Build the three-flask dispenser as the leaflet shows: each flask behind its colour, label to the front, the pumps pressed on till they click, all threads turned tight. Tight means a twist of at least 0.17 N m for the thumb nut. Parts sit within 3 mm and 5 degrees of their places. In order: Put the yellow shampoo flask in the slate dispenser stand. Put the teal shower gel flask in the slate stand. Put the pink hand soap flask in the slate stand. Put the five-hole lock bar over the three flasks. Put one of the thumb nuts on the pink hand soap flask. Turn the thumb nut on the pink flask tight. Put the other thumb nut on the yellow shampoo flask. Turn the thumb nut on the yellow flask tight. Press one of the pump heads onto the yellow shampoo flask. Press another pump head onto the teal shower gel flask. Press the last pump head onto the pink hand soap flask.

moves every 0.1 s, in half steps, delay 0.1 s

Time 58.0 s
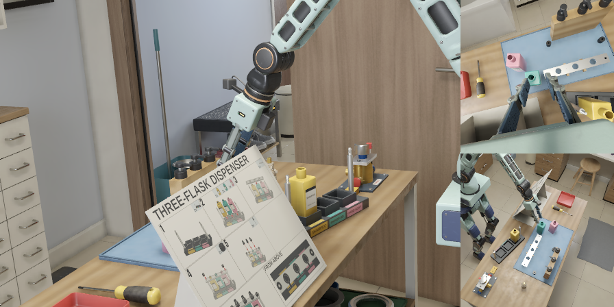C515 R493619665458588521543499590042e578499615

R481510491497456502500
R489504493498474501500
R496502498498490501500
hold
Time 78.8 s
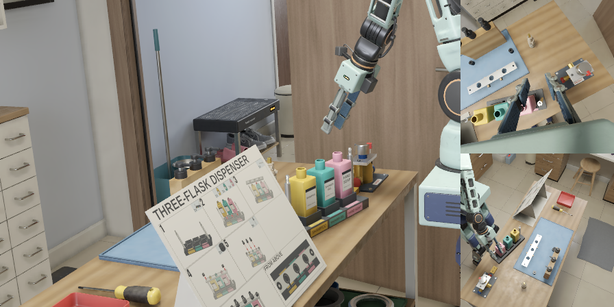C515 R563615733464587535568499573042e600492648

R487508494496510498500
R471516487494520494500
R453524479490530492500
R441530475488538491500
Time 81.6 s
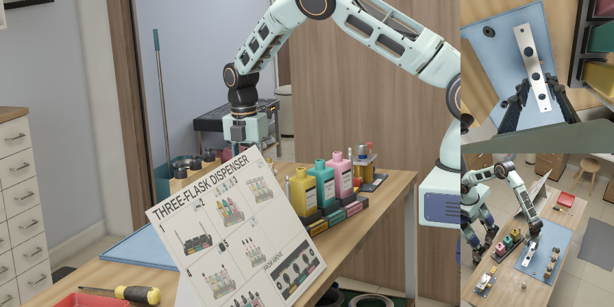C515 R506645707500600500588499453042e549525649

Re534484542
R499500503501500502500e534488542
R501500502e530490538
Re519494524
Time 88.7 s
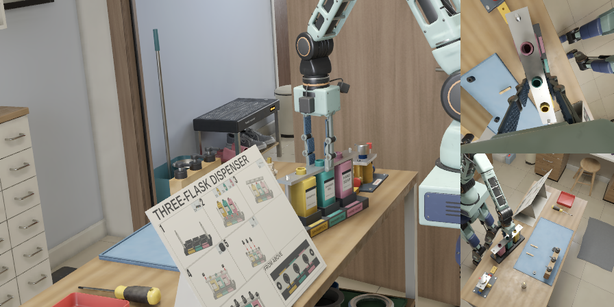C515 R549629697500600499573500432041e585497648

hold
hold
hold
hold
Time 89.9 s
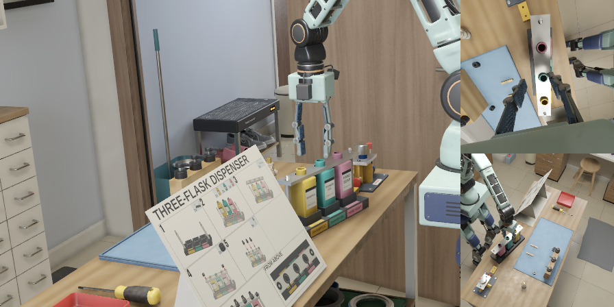C515 R546621700499600500585501447056e587496648

R456500552500410500500e484526551
R454500553500410500500e487528552
R454500553500410500500
R455502550501410502500
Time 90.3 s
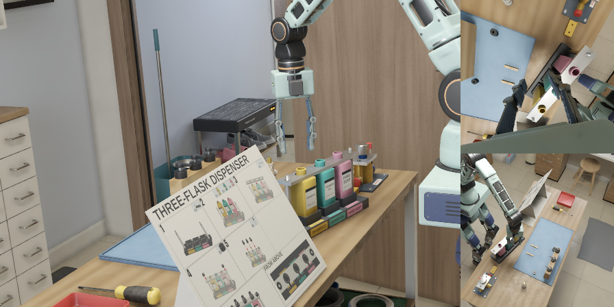C515 R535621713501600499598499519056e583502659

R455504550501410502500
R459510548500412500500
R460522547500410500500
R461534544501410502500
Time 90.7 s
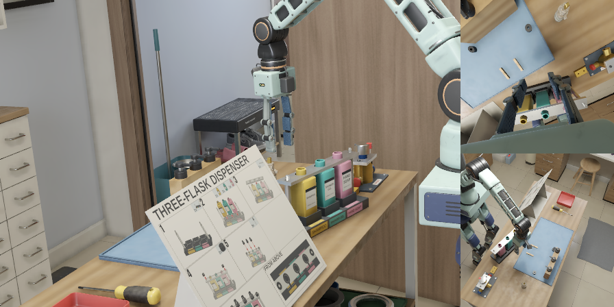C515 R525622724501600499564500577056e579510670

R464540542499410503500
R466542541501412502500
R466544541501412502500
R464544538501410502500
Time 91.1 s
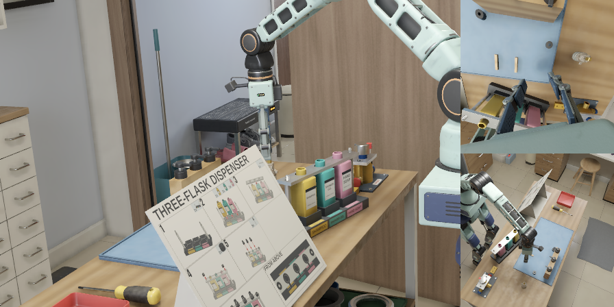C515 R517630733501600499500501600056e576522682

R465544539500410500500
R465542539500410500500
R465542539501412502500
R467542538501416502500
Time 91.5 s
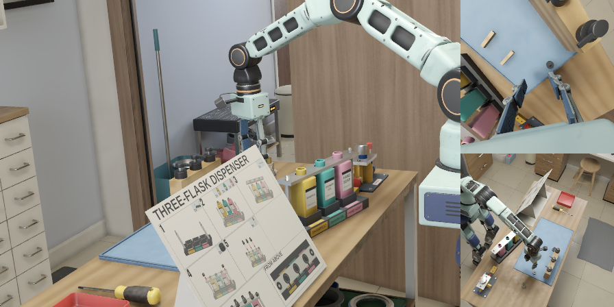C515 R509640742501600499436502577056e572538691

R473534530501430502500
R482524520501450502500
R490512511501474502500
R496504505501490502500
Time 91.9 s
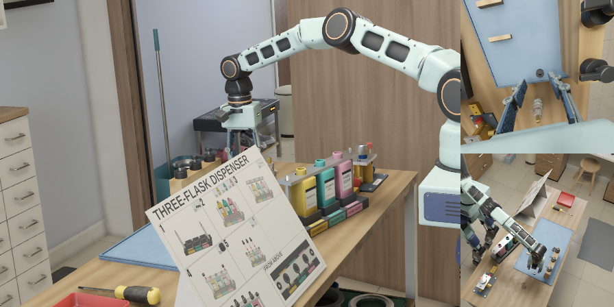C515 R503647748501600499406501534056e568553695

hold
R500500500
hold
hold
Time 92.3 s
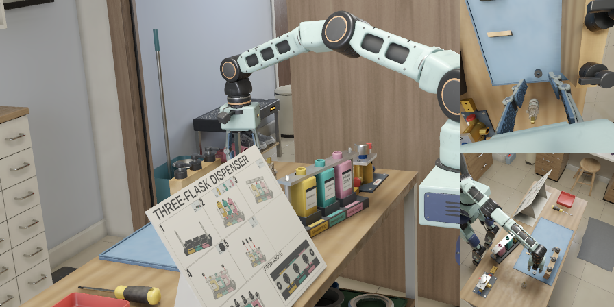C515 R503648749500600500405500530056e568554695

hold
R497500499
hold
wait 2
R498506501500500500490
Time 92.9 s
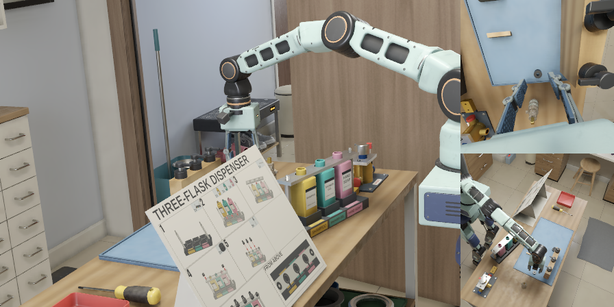C515 R502648749500600500405500530056e567554695

R498516501
R497530499
R497540499
R497544499
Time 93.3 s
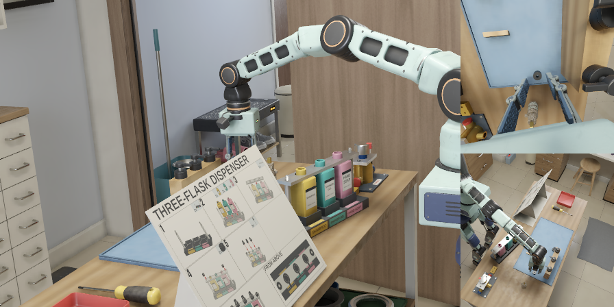C515 R502652749500600500405500530046e567556695

R498538501
R500528500
R500518500
R500510500
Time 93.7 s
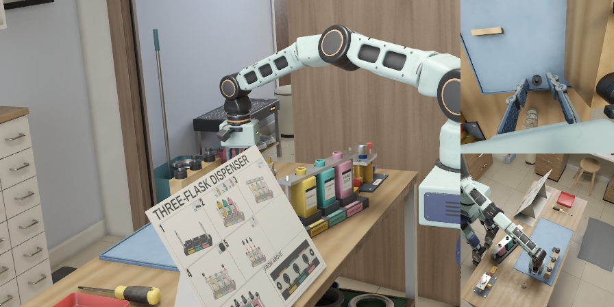C515 R501660749500600500405500530046e565562695

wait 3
R500500500500500500460
R500500500500500500460
R500500500500500500460
hold
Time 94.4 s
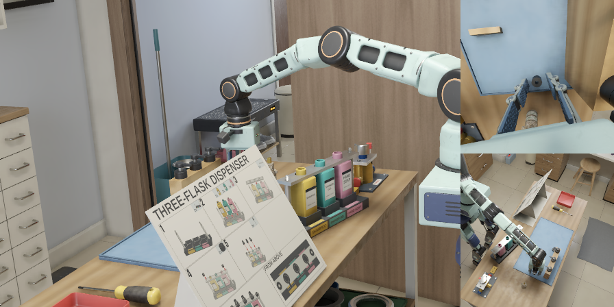C515 R501661749500600500405500530046e565562695

hold
R500500500499500498460
hold
R500500500
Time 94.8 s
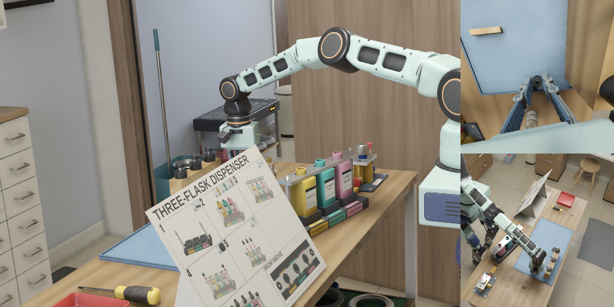C515 R501661749501600499405501530024e565563695

hold
hold
R500496500
R500490500
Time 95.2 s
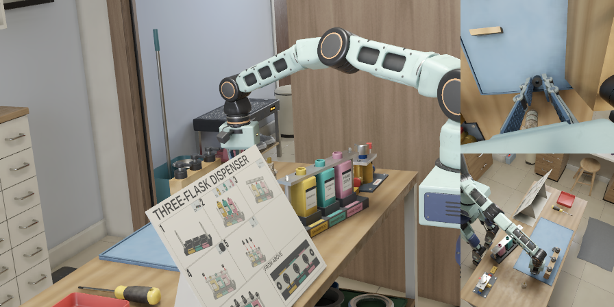C515 R502660749501600499405501530023e565563695

R508472498501496502500
R521450492500492500500
R539430484500486500500
R557416475500478500500
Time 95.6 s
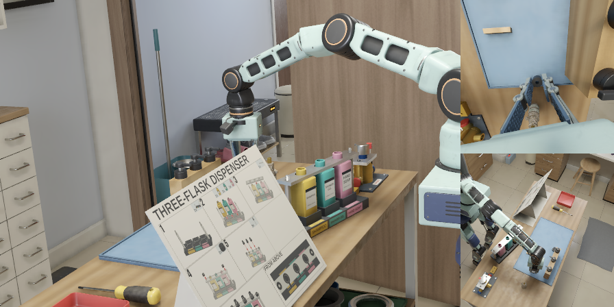C515 R504654748500600500404500527023e568555695

R573404471499472498500e579388493
R581398468497470499500e582398486
R583404467496470498500
R585412463496470498500
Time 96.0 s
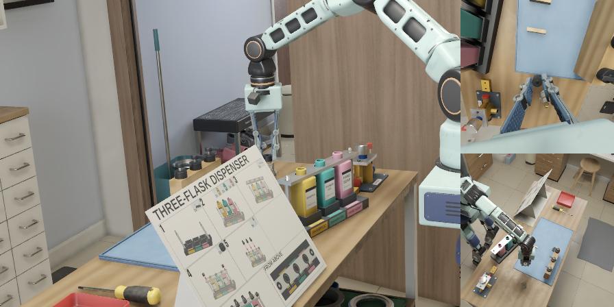C515 R521632741500600501400500505023e584531693

R590430463496470498500
R598456461496470498500
R604480459497470499500
R606492458497472499500
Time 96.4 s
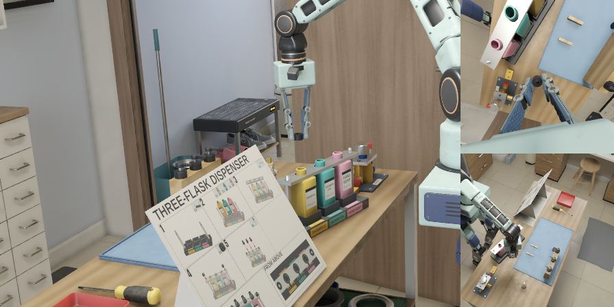C515 R542619733500600501402500483023e601512684

R603498458497474499500
R599500460499476498500
R583500467499480498500
R557500478497486499500
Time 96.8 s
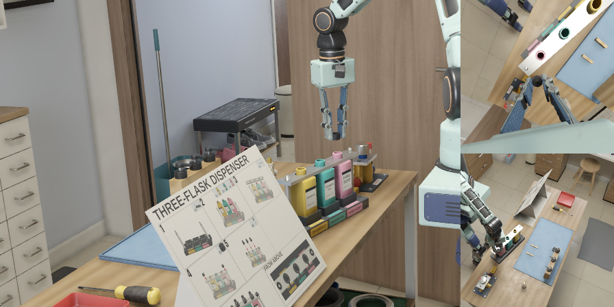C515 R564618724500600501407500464023e616502673

R530500487496492498500
R511500496
hold
hold
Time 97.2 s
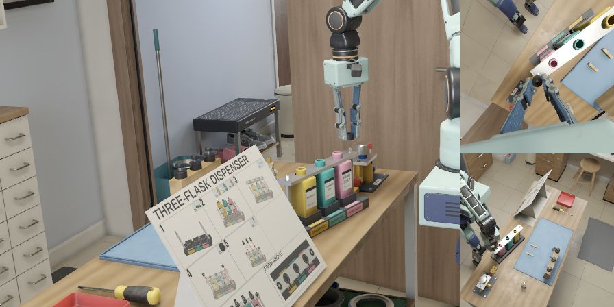C515 R570618722501600499409500459023e620499668

R499508498501500502500
R499516498
R499520498503500501500
R498518497
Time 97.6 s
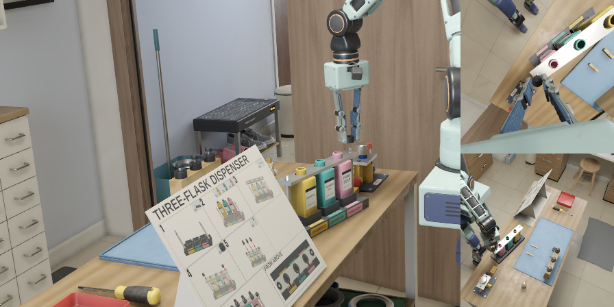C515 R570621721500600500409500459023e620500669

R499510498501500502500
hold
hold
hold
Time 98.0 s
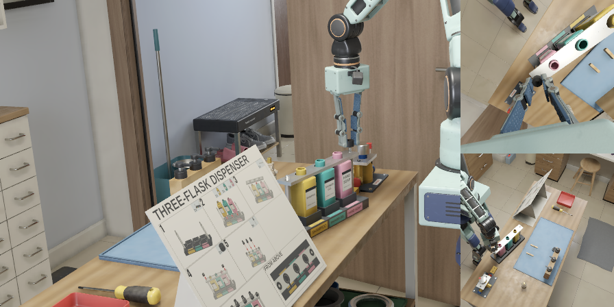C515 R570622721499600501409500459023e619500670

R499500498
hold
R499504498
R500508500
R500512500
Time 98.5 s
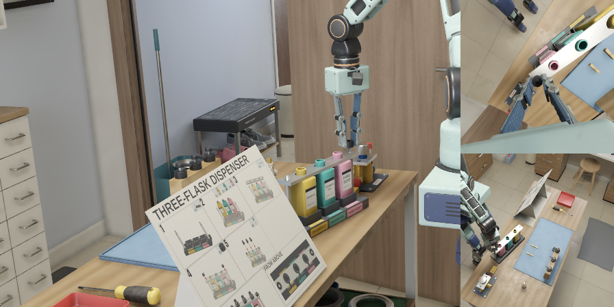C515 R570623721499600501409500459023e619500670

R500512500
R500512500
R500514500
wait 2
R500502500
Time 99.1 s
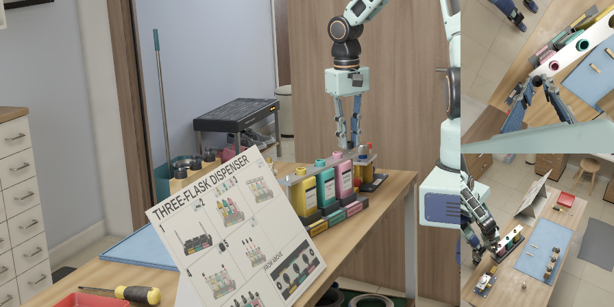C515 R570624721499600501409500459023e619500671

R500492500
R498492501
R498498504
R499506503
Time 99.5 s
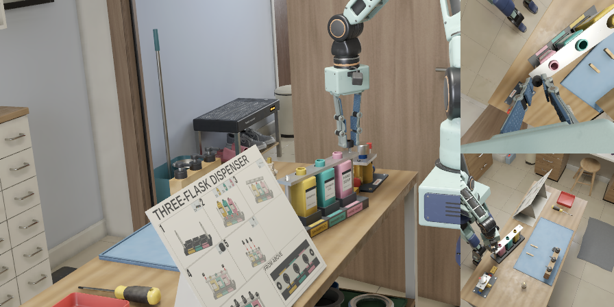C515 R570623721499600501409500459023e619500670

R501508502
hold
R502502499
R503502498
